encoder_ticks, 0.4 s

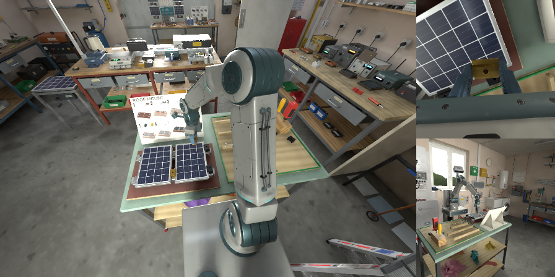R joints 2 25 23 112 -13 46 -41, 497 130 163, -1 0 -100, 93 -36 -1, 39. Torso joints 609. Base. Camera 0 137 737, 64 -11 -76, -17 -99 0
2068,2337,2304,3323,1897,2570,1586,39,609,0,0,2048

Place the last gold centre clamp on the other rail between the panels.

1954,2398,2353,3232,1848,2613,1567,29,609,0,0,2048
